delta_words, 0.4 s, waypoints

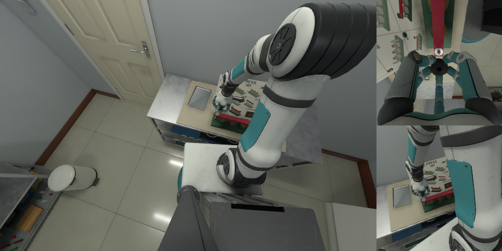R 211 708 443, 0 100 0, -95 0 -31, 31, tips 0 -24 146, 24 -8 146, 14 19 145, -14 19 146, -23 -8 146. Base. Camera 919, 0 91 40, 100 0 0

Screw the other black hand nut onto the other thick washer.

R down 3 ccw 2 close 15t500517492i478505488m487485490r513481487l522503488
